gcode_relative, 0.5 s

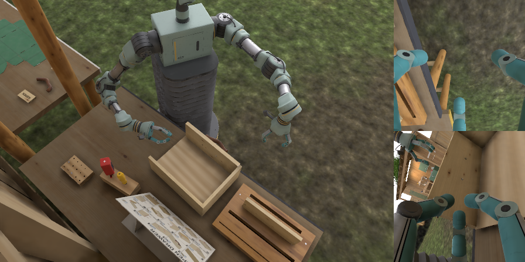R 410 -226 879, 60 80 -9, -5 -8 -100, 16, tips 0 -16 147, 14 8 147, -14 8 147. L 655 239 977, 1 0 -100, -80 60 -1, 89, tips 0 53 147, 45 -26 146, -45 -26 147. Base. Camera 1138 -375 2141, -48 20 -86, 36 93 2

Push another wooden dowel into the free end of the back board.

T1 G91 G1 X-4.7 Y-52.8 Z-7.5 A-10.3 B-0.8 C4.5 S16.1
T2 G91 G1 X1.2 Y-0.2 Z-0.8 A0.0 B0.0 C0.0 S89.5
M100 (base) -0.3 0.2 0.0
